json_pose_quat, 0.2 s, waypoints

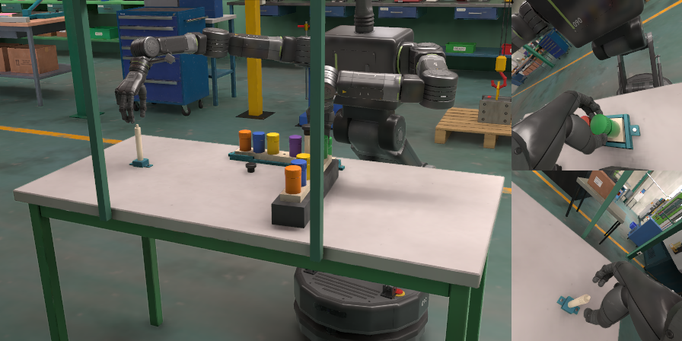R 661 -470 163, 0 0 -100, 98 21 0, 52, tips 15 13 124, 24 80 125, 7 80 125, -10 40 66, -21 39 60. L 376 44 94, 0 0 -100, 80 61 0, 31, tips 15 -22 124, 25 -69 125, 6 -68 125, -10 -43 56, -22 -42 51. Base. Camera 1934 921 632, -76 -56 -34, -58 81 -3
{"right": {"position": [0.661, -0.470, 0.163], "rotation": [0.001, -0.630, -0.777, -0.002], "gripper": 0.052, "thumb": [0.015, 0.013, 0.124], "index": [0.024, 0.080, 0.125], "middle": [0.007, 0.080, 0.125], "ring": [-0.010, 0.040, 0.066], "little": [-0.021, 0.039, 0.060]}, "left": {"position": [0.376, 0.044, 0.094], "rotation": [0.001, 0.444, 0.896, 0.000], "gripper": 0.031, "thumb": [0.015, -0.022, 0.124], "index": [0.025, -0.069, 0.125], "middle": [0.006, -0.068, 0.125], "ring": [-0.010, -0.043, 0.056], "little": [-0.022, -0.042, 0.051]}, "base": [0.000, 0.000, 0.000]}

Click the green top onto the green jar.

{"right": {"middle": [0.006, 0.080, 0.125], "ring": [-0.010, 0.040, 0.065]}, "left": {"position": [0.375, 0.045, 0.085], "gripper": 0.016, "thumb": [0.019, -0.059, 0.111], "index": [0.022, -0.049, 0.119], "middle": [0.005, -0.052, 0.119], "ring": [-0.010, -0.043, 0.055], "little": [-0.021, -0.041, 0.051]}}
